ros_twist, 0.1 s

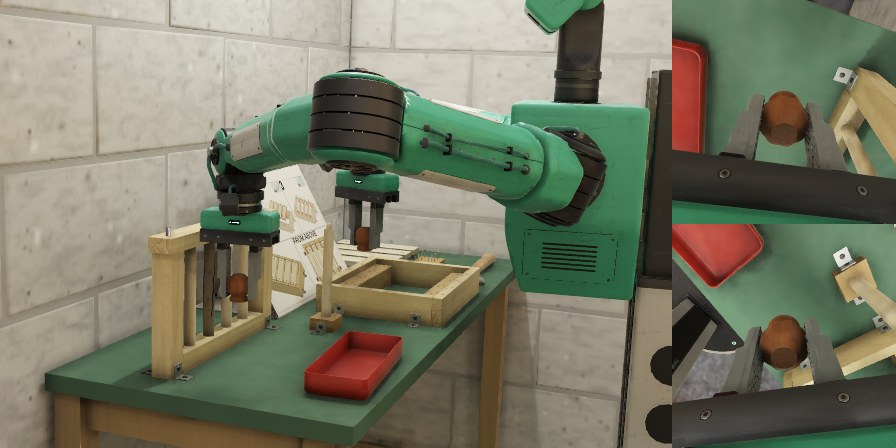R 400 -4 189, 0 -1 -100, 88 -48 0, 34. L 529 294 152, 0 0 -100, 100 0 0, 33. Camera 68 1591 475, 23 -96 -16, -97 -24 3

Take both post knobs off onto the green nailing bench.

right_twist: {linear: {x: -0.005, y: 0.000, z: -0.245}, angular: {x: 0.00, y: -0.02, z: 0.17}}
right_gripper: {position: 0.024}
left_twist: {linear: {x: 0.000, y: 0.003, z: -0.206}, angular: {x: 0.00, y: 0.00, z: 0.00}}
left_gripper: {position: 0.024}
